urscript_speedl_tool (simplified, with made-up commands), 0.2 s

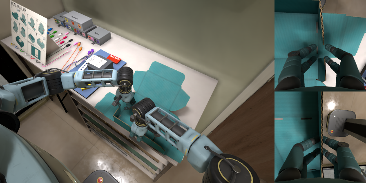R 32 681 260, -4 100 -6, -55 -7 -83, 0, tips 19 -6 129, 19 7 129, -19 7 129, -19 -6 129. L -46 672 426, -5 100 4, -84 -7 53, 20, tips 19 19 131, 19 -17 131, -19 -18 131, -19 17 131. Base. Camera 1591, 3 80 61, 100 -3 0

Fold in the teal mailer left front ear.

right: speedl(in_tool([0.000, 0.000, 0.000, 0.00, 0.00, 0.00]), a=5)
right: rq_move(255)
right: set_thumb([0.000, 0.000, 0.000])
right: set_index([0.000, 0.000, 0.000])
right: set_middle([0.000, 0.000, 0.000])
right: set_ring([0.000, 0.000, 0.000])
left: speedl(in_tool([-0.005, 0.006, 0.002, 0.00, 0.00, 0.06]), a=5)
left: rq_move(234)
left: set_thumb([0.001, -0.017, 0.000])
left: set_index([0.000, 0.031, -0.002])
left: set_middle([0.000, 0.020, 0.000])
left: set_ring([0.000, -0.018, 0.000])
set_base([0.000, 0.000, 0.00])
